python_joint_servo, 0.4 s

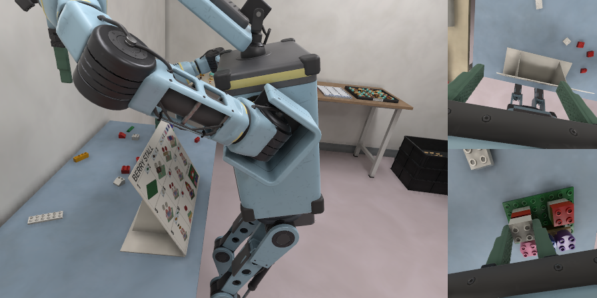R joints 108 69 -119 87 -87 63 15, 451 -501 71, 0 0 -100, 4 -100 0, 30. L joints 135 31 -82 82 113 -115 59, 465 180 501, 0 0 -100, 2 -100 0, 110. Torso joints 481. Base. Camera 126 827 681, -1 -88 -47, -99 -3 9
right.servo_j([1.893, 1.204, -2.069, 1.514, -1.524, 1.108, 0.256])
right.gripper.move(0.030)
left.servo_j([2.350, 0.539, -1.432, 1.427, 1.974, -2.005, 1.029])
left.gripper.move(0.110)
torso.move(0.481)
base.move(0.000, 0.000, 0.000)

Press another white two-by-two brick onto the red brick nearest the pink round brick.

right.servo_j([1.860, 1.187, -2.071, 1.488, -1.520, 1.076, 0.248])
right.gripper.move(0.001)
left.servo_j([2.350, 0.534, -1.433, 1.421, 1.972, -2.005, 1.027])
